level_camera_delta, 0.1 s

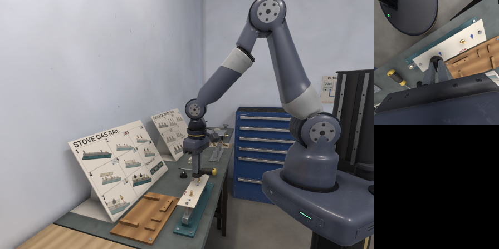R 30 301 648, 0 100 1, -53 0 -85, 11. Base. Camera 438, 0 20 98, 100 2 0

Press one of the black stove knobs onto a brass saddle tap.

R489499460499487500490 B500500500
